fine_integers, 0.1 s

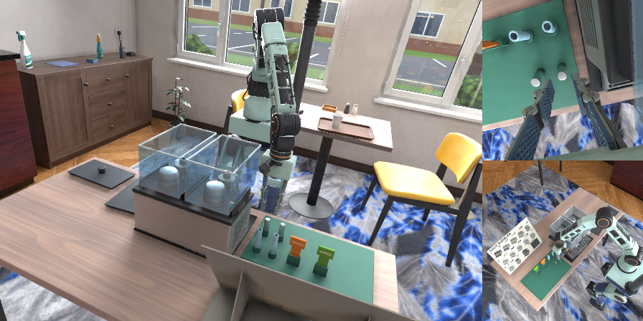R 482 222 128, 0 0 -100, 0 -100 0, 32. Base. Camera 1327 389 691, -85 -29 -44, -37 92 11
48219,22190,12766,31389,67,-19,3166,0,0,0

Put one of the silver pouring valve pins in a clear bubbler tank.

48272,22224,12268,31391,68,-11,3192,15,-7,0
